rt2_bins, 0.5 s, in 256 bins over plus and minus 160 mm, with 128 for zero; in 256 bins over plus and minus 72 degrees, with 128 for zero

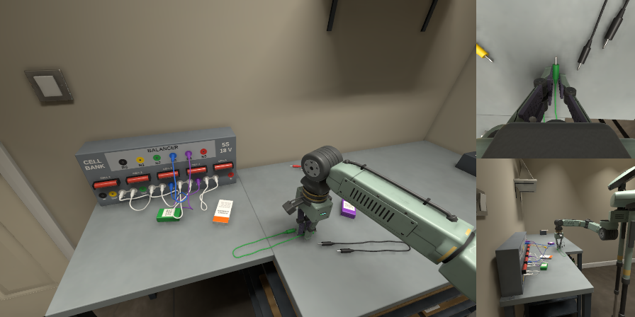R 671 -65 21, 2 -3 -100, -83 -56 0, 10. Base. Camera 243 24 518, 82 23 -53, 27 -96 0

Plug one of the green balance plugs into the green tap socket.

0 120 149 202 128 127 128 254 128 128 128
